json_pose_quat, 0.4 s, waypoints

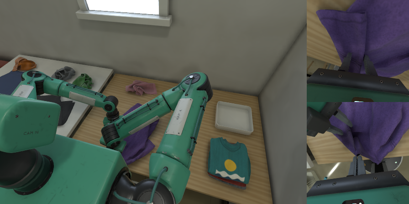R 293 36 106, 9 25 -96, -7 -96 -26, 1. L 393 82 36, -38 -13 -92, 36 -93 -1, 36. Base. Camera 35 -288 871, 60 22 -77, 28 -96 -5
{"right": {"position": [0.293, 0.036, 0.106], "rotation": [0.129, -0.990, 0.040, -0.038], "gripper": 0.001}, "left": {"position": [0.393, 0.082, 0.036], "rotation": [0.032, 0.962, 0.182, -0.201], "gripper": 0.036}, "base": [0.000, 0.000, 0.000]}

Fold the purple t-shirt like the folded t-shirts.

{"right": {"position": [0.293, 0.037, 0.106], "gripper": 0.000}, "left": {"position": [0.393, 0.081, 0.032], "rotation": [0.032, 0.962, 0.181, -0.201]}}
